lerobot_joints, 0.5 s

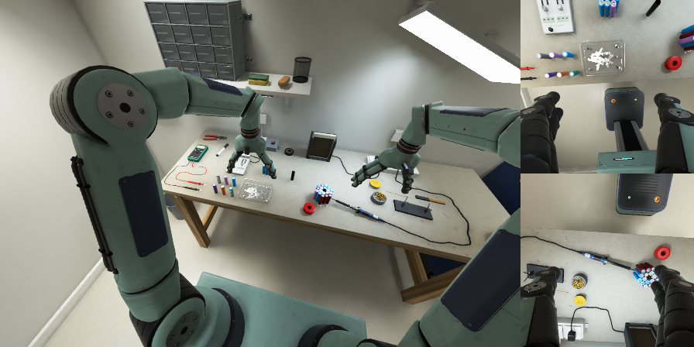R joints -5 26 -9 87 -40 79 -108, 612 -318 243, 0 0 -100, 0 100 0, 152, tips 0 -92 177, 15 90 178, -15 90 178. L joints -20 22 -8 100 -40 75 90, 550 185 255, 0 0 -100, 0 -100 0, 152, tips 0 92 177, 15 -91 178, -15 -91 178. Torso joints 542. Camera 48 20 780, 68 17 -72, 25 -97 0
{"right_j1.pos": -4.9, "right_j2.pos": 26.4, "right_j3.pos": -8.7, "right_j4.pos": 86.9, "right_j5.pos": -40.1, "right_j6.pos": 79.2, "right_j7.pos": -108.3, "right_grip.pos": 100, "right_thumb_x.pos": 0.0, "right_thumb_y.pos": -91.7, "right_thumb_z.pos": 176.7, "right_index_x.pos": 15.2, "right_index_y.pos": 90.1, "right_index_z.pos": 178.2, "right_middle_x.pos": -15.2, "right_middle_y.pos": 90.1, "right_middle_z.pos": 178.2, "left_j1.pos": -20.1, "left_j2.pos": 21.6, "left_j3.pos": -8.4, "left_j4.pos": 100.4, "left_j5.pos": -39.5, "left_j6.pos": 75.3, "left_j7.pos": 90.0, "left_grip.pos": 100, "left_thumb_x.pos": 0.0, "left_thumb_y.pos": 92.1, "left_thumb_z.pos": 176.5, "left_index_x.pos": 15.2, "left_index_y.pos": -90.6, "left_index_z.pos": 178.0, "left_middle_x.pos": -15.2, "left_middle_y.pos": -90.6, "left_middle_z.pos": 178.0, "t1.pos": 541.8}

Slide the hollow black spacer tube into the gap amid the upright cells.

{"right_j1.pos": -6.2, "right_j2.pos": 26.6, "right_j3.pos": -7.0, "right_j4.pos": 89.1, "right_j5.pos": -37.4, "right_j6.pos": 71.9, "right_j7.pos": -102.5, "right_grip.pos": 92, "right_thumb_x.pos": 0.0, "right_thumb_y.pos": -81.6, "right_thumb_z.pos": 176.8, "right_index_x.pos": 15.2, "right_index_y.pos": 79.2, "right_index_z.pos": 178.4, "right_middle_x.pos": -15.2, "right_middle_y.pos": 79.2, "right_middle_z.pos": 178.4, "left_j1.pos": -20.1, "left_j2.pos": 21.6, "left_j3.pos": -8.5, "left_j4.pos": 100.3, "left_j5.pos": -39.5, "left_j6.pos": 75.3, "left_j7.pos": 90.0, "left_grip.pos": 100, "left_thumb_x.pos": 0.0, "left_thumb_y.pos": 92.1, "left_thumb_z.pos": 176.5, "left_index_x.pos": 15.2, "left_index_y.pos": -90.6, "left_index_z.pos": 178.0, "left_middle_x.pos": -15.2, "left_middle_y.pos": -90.6, "left_middle_z.pos": 178.0, "t1.pos": 541.8}
